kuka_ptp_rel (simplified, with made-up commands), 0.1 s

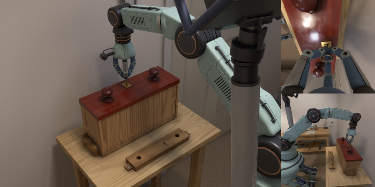R joints -5 37 53 -2 79 35, 609 43 978, -1 -2 -100, 86 -51 1, 0, tips 0 -9 146, 6 3 146, -8 4 146. Torso joints 193. Base. Camera -321 671 1673, 65 -49 -58, -61 -79 -1

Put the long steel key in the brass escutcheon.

PTP_REL {A1 -0.02, A2 0.00, A3 0.30, A4 -0.01, A5 -0.31, A6 0.03}
GRIP(0.0)
